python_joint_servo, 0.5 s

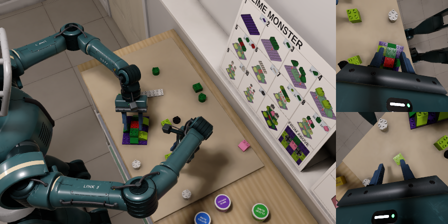R joints 97 38 -110 72 -58 89 -121, 489 -222 87, -36 21 -91, 49 87 1, 44. L joints 80 19 -85 92 -80 75 -49, 412 -45 90, -21 -37 -90, -87 49 1, 44. Torso joints 393. Base. Camera 241 -759 1242, 23 51 -83, 89 -45 -4
right.servo_j([1.685, 0.662, -1.914, 1.255, -1.017, 1.554, -2.117])
right.gripper.move(0.044)
left.servo_j([1.403, 0.333, -1.482, 1.601, -1.393, 1.316, -0.859])
left.gripper.move(0.044)
torso.move(0.393)
base.move(0.000, 0.000, 0.000)

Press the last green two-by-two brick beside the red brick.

left.servo_j([1.370, 0.430, -1.446, 1.529, -1.458, 1.143, -0.592])
